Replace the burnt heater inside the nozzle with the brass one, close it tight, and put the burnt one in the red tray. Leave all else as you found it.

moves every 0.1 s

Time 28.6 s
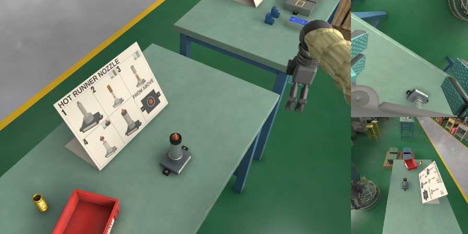C548 R595691442500600500472500404112e593603325

hold
hold
R499501500500501499500
R497504501499501498500e502499505
R495508502498502497500e505497508
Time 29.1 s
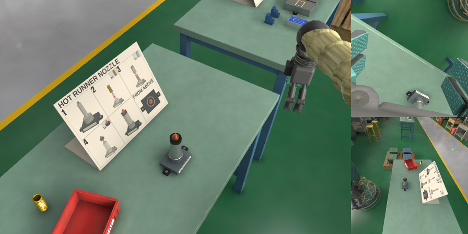C548 R594692443502600499471500404112e593603326

R495510503498503496500e505497511
R492512503498503495500e505497512
R489514503499504495500e506497515
R487516504499505494500e507497518
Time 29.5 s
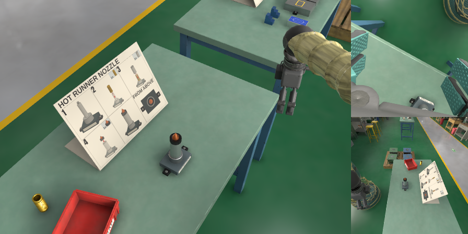C548 R591698444509600496465499406112e595602332

R485517505499505493500e508497520
R482518505500504493500e510497523
R478518506502504493500e511497524
R475518505503505494500e513497525
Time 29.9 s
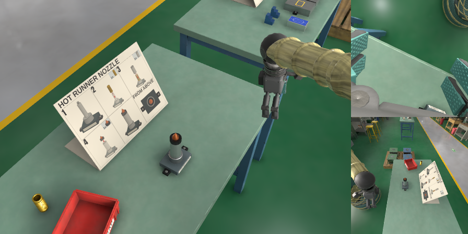C548 R582706447520598496459504409112e599600341

R471516505504505495500e514498526
R467515504505504496500e515498528
R461513503507503498500e515498529
R455511501507502500500e516500531
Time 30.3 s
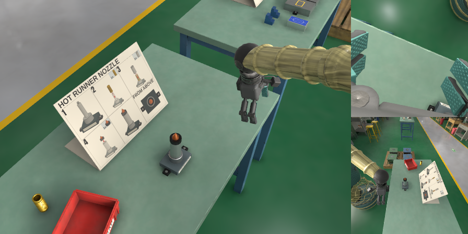C548 R567713449525597502454514412112e604600353

R449509498506500502500e516502533
R443507494504496504500e514504535
R441504489502492505500e511506535
R441501484499488505500e509509535
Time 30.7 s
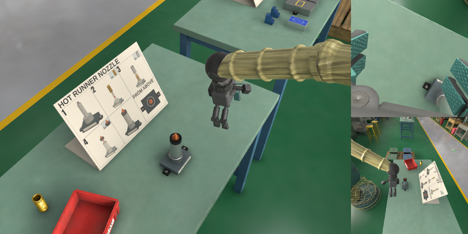C548 R542715446521597509460516410112e609602368

R443498481497486505500e506512534
R447495480495485505500e505513533
R452492480495485505500e504513532
R457490481495485506500e504513530
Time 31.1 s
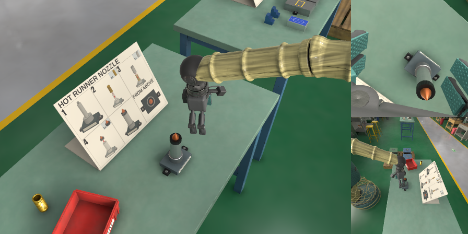C548 R519713438513599506480509402112e611607381

R462488483495486506500e504513528
R468487485495488505500e503512524
R474487488496490505500e503511521
R479488490497492505500e504509518
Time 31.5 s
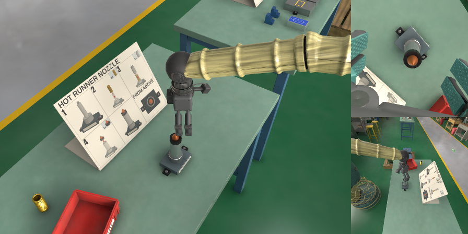C548 R506707432505600502496502400112e612613391

R483488492498494504500e503508515
R487490494498495503500e502506512
R491493496498497502500e502505509
R495495498499498502500e502503505
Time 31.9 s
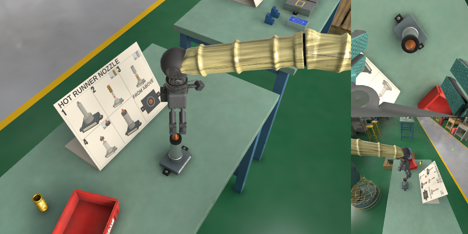C548 R501703430501600500502500400112e612615397

Re502501502
hold
hold
hold
R500507499500504500460
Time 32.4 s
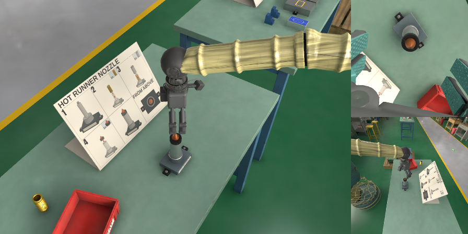C548 R501703430500600500503500400112e613616397

R499515498500507500460
R498524498500511500460
R498529499500514500460
R498530499500515500500
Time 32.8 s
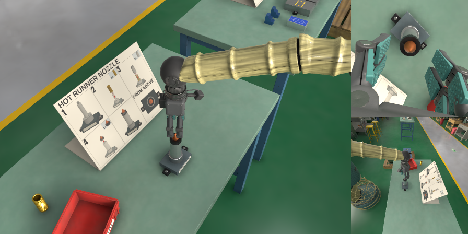C548 R500713430500600500487500401057e609616395

R499528498500515500500
R499525498501515500500
R500520499501514500500
R500513500500511501500
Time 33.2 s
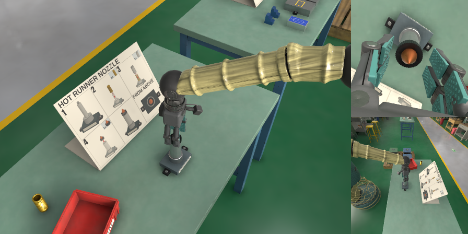C548 R500724429501600500466500406057e603617393

R501509500500511501500e497501499
R501505499500525500500
R500501499500542500500
R499499498500551500500
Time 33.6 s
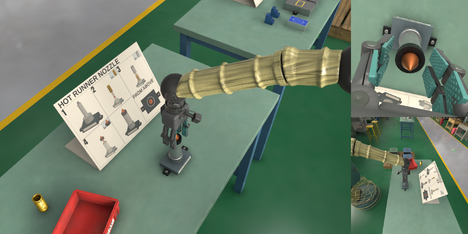C548 R500727430500600500432500427057e599616387

R500499498501552500500
R500500500501553500500
R500500500500553500500e480498467
R500499499500553501500
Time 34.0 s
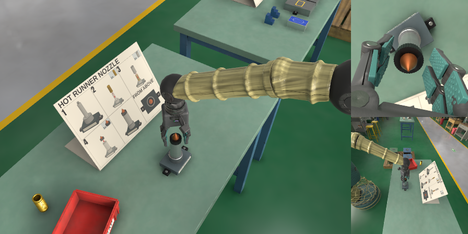C548 R500727429500600500400500498057e590614371

R500500499501552500500
R500500499501552500500
R499500499500552500500
R501500499500552500500
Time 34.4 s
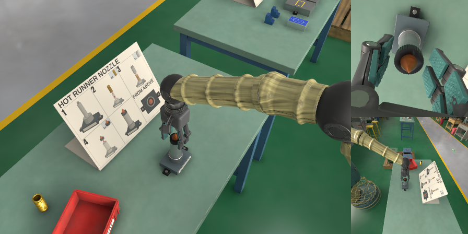C548 R500727429500600500428500569057e579615356

R500501500500552500500e478510470
R499501499501553500500
R500500499501552500500
R500500499500552500500
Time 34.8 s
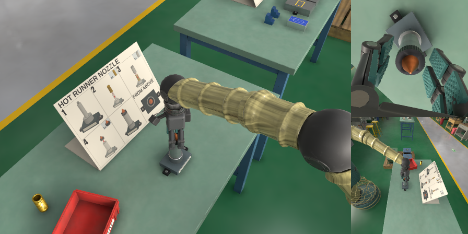C548 R500727429500600500499500600057e569621343

R500500499500549500500
R500501500500530500500
R500500500501510500500
hold
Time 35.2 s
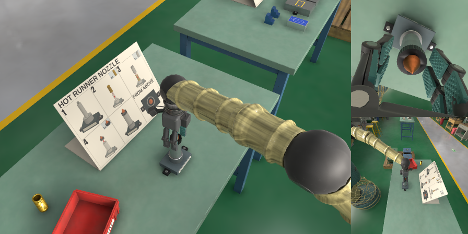C548 R499727429500600500545500589057e563625336

R501500500500500500500
R500500500500500500460
R500500500500500500460
R500499499500500500460
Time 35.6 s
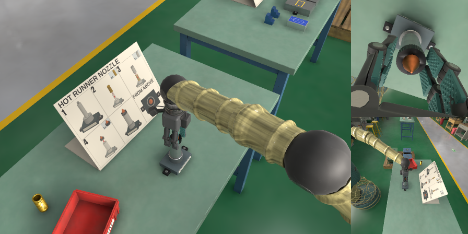C548 R500727430500600500545500589039e563625337

R499500497499500500461
R499500498500496500500
R499500498500477500500
R500500498499457500500
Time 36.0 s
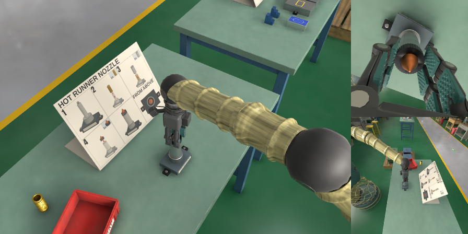C548 R500727430500600501532499595039e565624338

R500500498499448500500
R500500498499446500500
R500500498499446500500e526485535
R500500499499445500500
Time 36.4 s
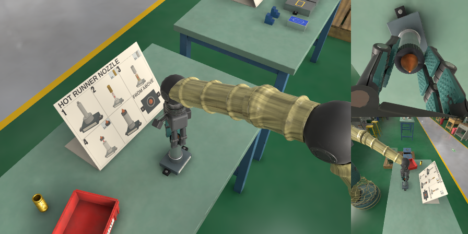C548 R500727430500600501456499590039e574617350

R500500499498445499500
R500500499498446499500
R500500499498447499500
R500500499499446500500
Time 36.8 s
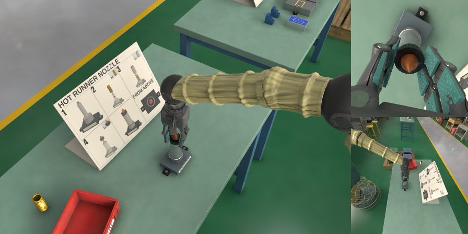C548 R500727430500600501404500529039e585614364

R500500500499446499500e526500541
R500500500499447499500
R500500500498447499500
R500500500499446499500
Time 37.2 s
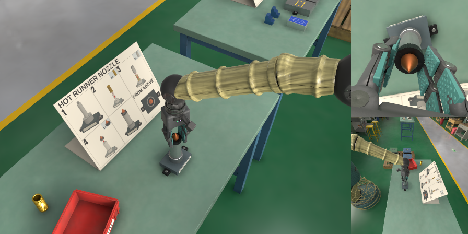C548 R500727430500600500413500451039e596614380

R500500501499446500500
R501500501499447500500
R501500501499447500500e520514538
R501500501499447500500
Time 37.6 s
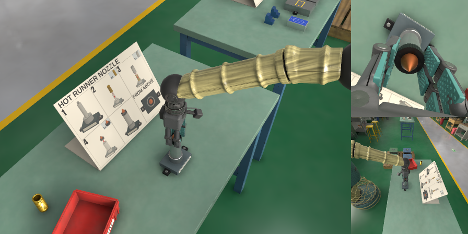C548 R500727429500600500475500403039e604619395

R501500501499447500500
R501500501499447500500e515519535
R501501501499447499500
R501501502499447499500
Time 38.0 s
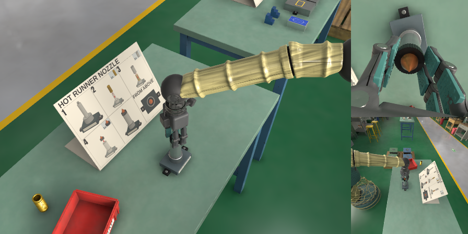C548 R500727429500600500553501415039e611626409

R501501502499446499500e511523530
R501501502499447499500
R501501502499447499500
R501501502500447499500e507523523
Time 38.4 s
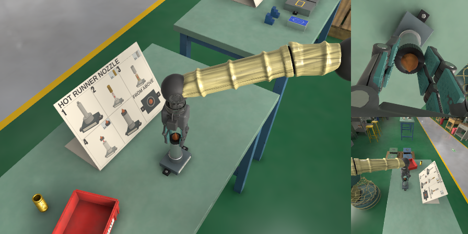C548 R500727429499600500598500480039e616635420

R501501502500447499500
R501501502500446499500
R501501502500447499500
R501501502500447499500e503520516
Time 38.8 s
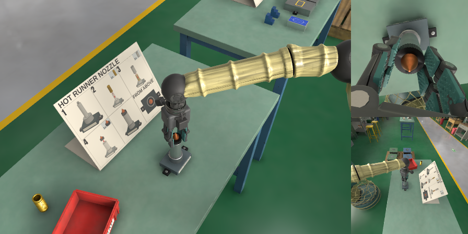C548 R500726429499600500582501557039e618643428

R501501503500447499500
R502501503500451499500
R501501503501469499500
R501501503501489499500
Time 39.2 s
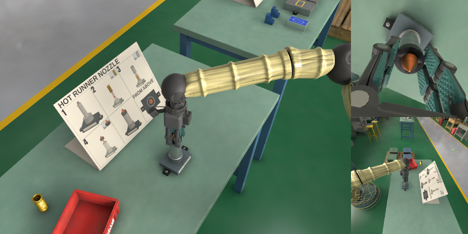C548 R500726429499600499529501596039e619650433

hold
hold
R500500500500500500500
hold
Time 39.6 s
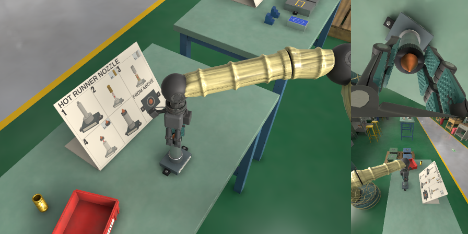C548 R500726429499600499527501596039e619650433

hold
hold
R500500499500500500500
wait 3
R501501501500502500516
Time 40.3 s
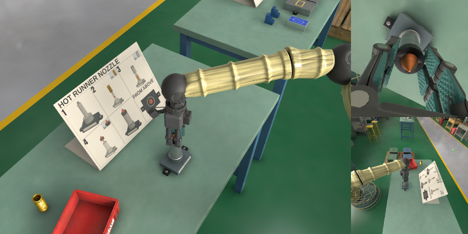C548 R500726429499600499527501596039e619650433

R501501503501507499500
R501501502501525499500
R500500499500543500500
R501499498500552501500e499485489
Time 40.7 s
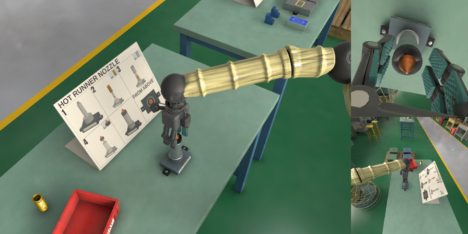C548 R500727430500600500567500574055e618646430

R501499499501554501500
R500499500501553500500
R500499499500553500500
R500499499500553501500e495482483
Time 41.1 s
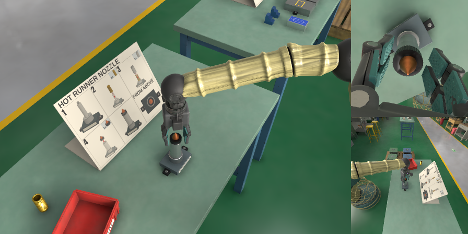C548 R500727430500600500600500503055e616638423

R500499500500553501500
R500499500500553500500
R500499499501554500500e491479476
R500498498501553500500
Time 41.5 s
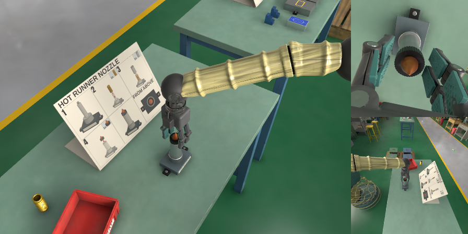C548 R500727430500600500571500430055e613630414

R501499499500553500500
R500499500500553501500
R500499499501553500500
R500499499501552500500e485484469
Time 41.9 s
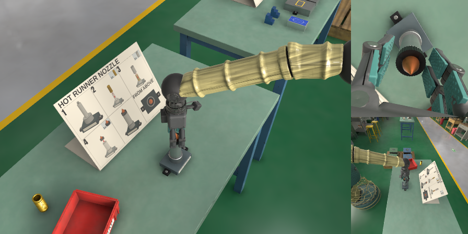C548 R500727430500600500499500400055e607621401

R500500499501553500500
R500500499500553500500
R500499499500553501500
R500499499500552500500
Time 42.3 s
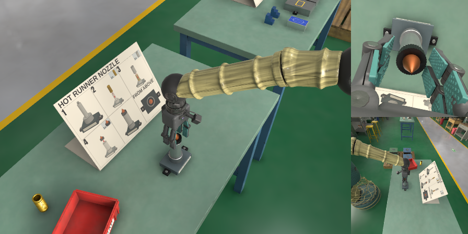C548 R500727430500600500428500431055e599615387

R500499499500553500500e480493466
R500500499501553500500
R500500500501553500500
R500499499500553500500
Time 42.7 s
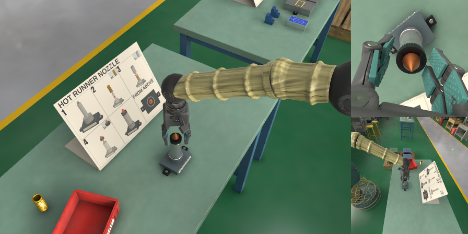C548 R500727430500600500400500505055e590613371

R500499499500553500500
R500500500500553500500e478504467
R500499499501553500500
R500499499501553500500
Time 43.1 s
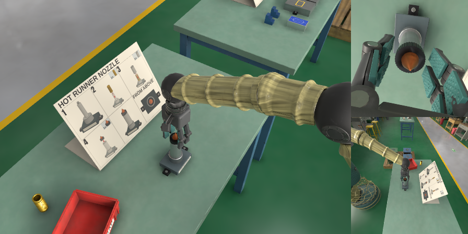C548 R500727430500600500434500575055e579615357

R500500499501553500500
R500500499500553500500
R500500499500553500500
R500500500500553500500
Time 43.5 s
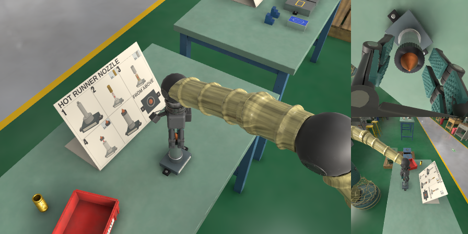C548 R500727430500600500509500600055e569621343

R500500499501549500500
R500500499501530500500
R500500500500510500500
hold
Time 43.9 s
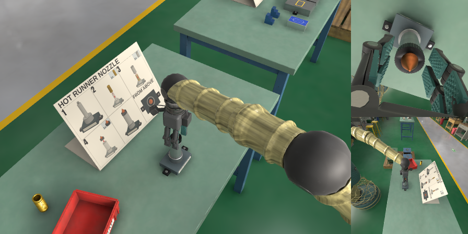C548 R500727430500600500545500589055e563625336

hold
R500500499500500500460
R500499499500500500460
R500499500500500500460
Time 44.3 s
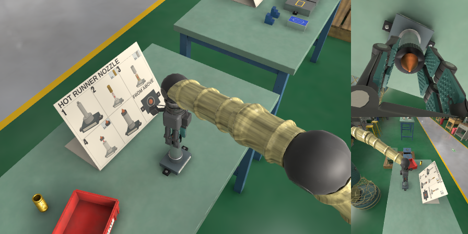C548 R500727430500600499545501589039e563625337

R500499500500500500490
R501499500501496500490
R501499500501477500490
R501499500500458500500e519485522
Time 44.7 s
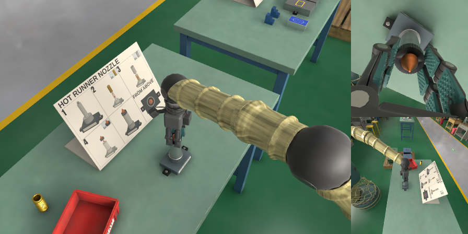C548 R500727430500600500523500597039e564624338

R501500500500449500500
R501500500500446500500
R501500500499446499500
R501500500499446499500
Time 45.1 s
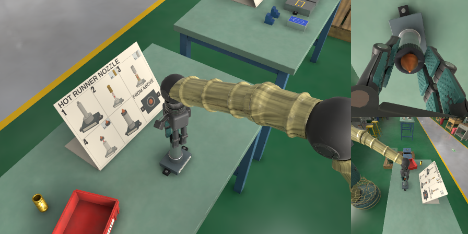C548 R500727430500600501446500584039e574617350

R501500500499447500500
R501500500499447500500e527491538
R501500500499446499500
R502500500499447499500
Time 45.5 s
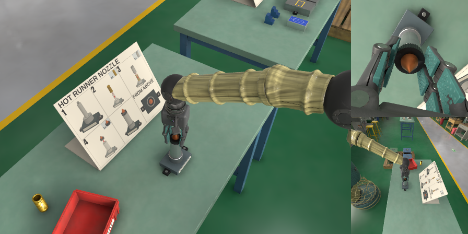C548 R500727430500600501402499519039e585613364

R501500500499447499500
R502500500499447499500
R502500500499446498500e523505541
R502500500499447498500
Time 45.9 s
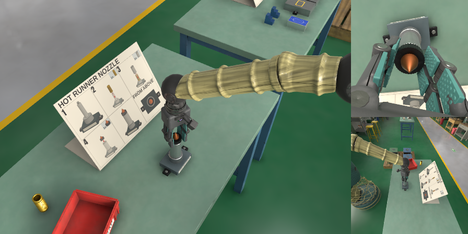C548 R500727430499600501419500442039e596614379

R502500500499446498500
R502500500499447499500
R502500500500447499500
R502500500500447499500e517516536
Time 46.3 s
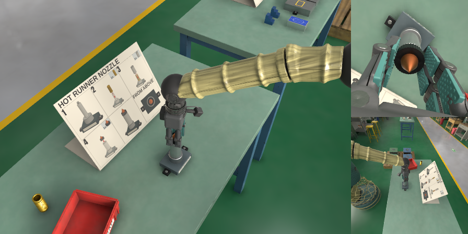C548 R500726429499600500486500401039e604618395

R502500500500447499500
R502500500500447499500
R502500500500446499500
R501500500500447499500
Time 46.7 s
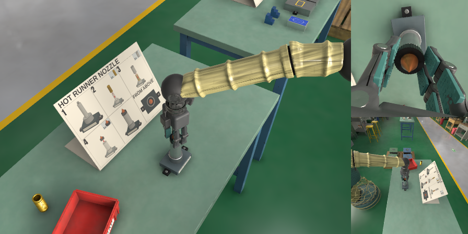C548 R500726429499600500561501421039e611625408

R501500500500447499500e511523530
R501500500499447499500
R501501500499447499500
R501501500500447499500
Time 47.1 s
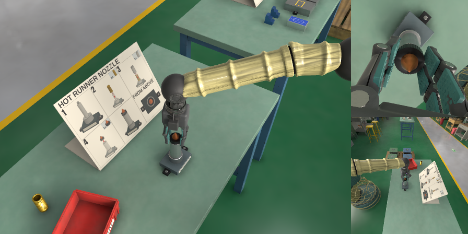C548 R500726429499600500599501489039e616634420

R501501500500446499500
R501501500500446498500e505523520
R501501500500447498500
R501501499500447498500
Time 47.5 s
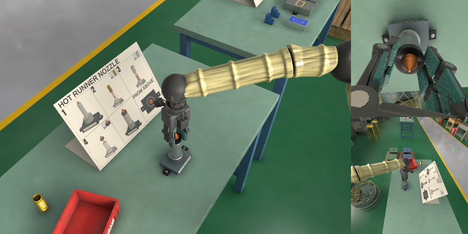C548 R500726429499600500576501565039e618643428

R501501499500447498500
R501501499500450498500e501517512
R501501499500468499500
hold
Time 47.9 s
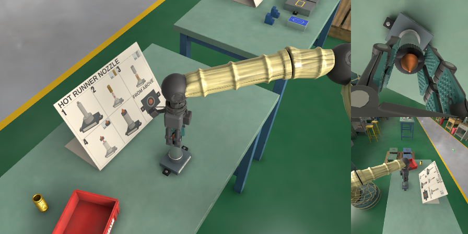C548 R500726429499600500528501596039e619650433

hold
hold
R501501499500501499516
R501501499500506499500
R501501499500525500500
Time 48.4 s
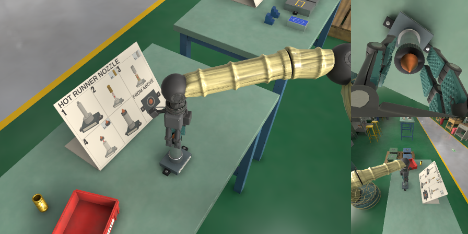C548 R500726429500600500531500595055e619650433

R500500499501543500500
R500499499501551500500e497483487
R500499499500553500500
R500499500500553501500
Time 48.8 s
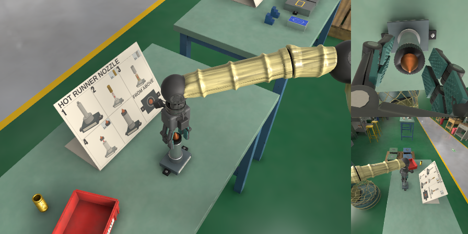C548 R500727429500600500586500551055e618643427

R500499500500553501500e496481484
R500499499500554500500
R501499500501553500500
R500499500501553500500e493481479
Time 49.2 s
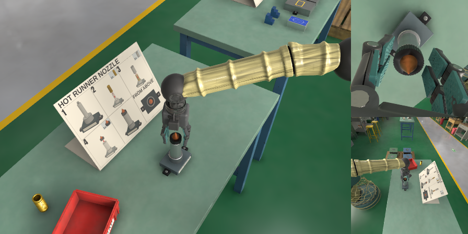C548 R500727430500600500596500474055e615634419

R500498499500554501500
R500499499500554501500
R500500499500553500500
R500499499500552500500
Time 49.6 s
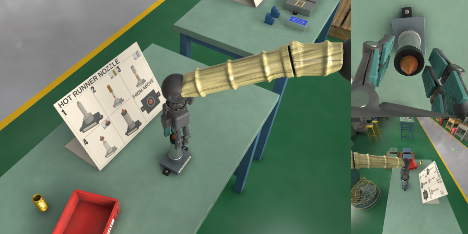C548 R500727430500600499548500412055e611626409

R500499500501553500500e487482470
R500499500501553500500
R500499500500553500500
R500499499500553500500
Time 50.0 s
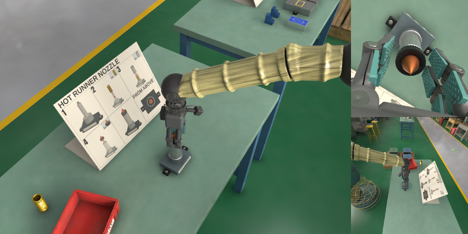C548 R500727430500600500469500405055e604618395

R500499499501553500500
R500499499501552500500e482491466
R500500500500552500500
R501500501500553501500
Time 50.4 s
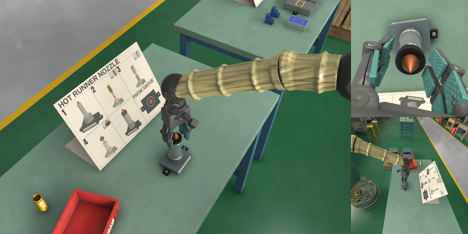C548 R500727430500600500410500456055e596614380

R500500500501553500500
R500499498501553500500
R500499499500553500500
R500500500500552500500
